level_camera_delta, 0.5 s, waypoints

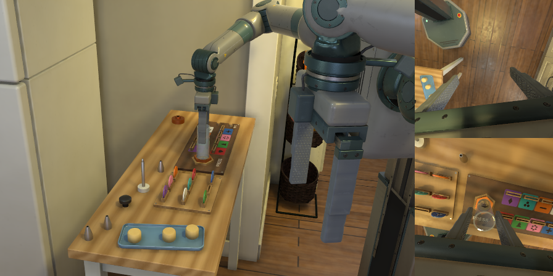R 6 643 1388, 1 100 0, 12 -1 99, 56. L 153 333 519, 0 100 0, 11 0 -99, 128. Base. Camera 1548, 1 42 91, 100 -3 0

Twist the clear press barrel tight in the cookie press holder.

R500500500499351500500 L500500500 B500500500
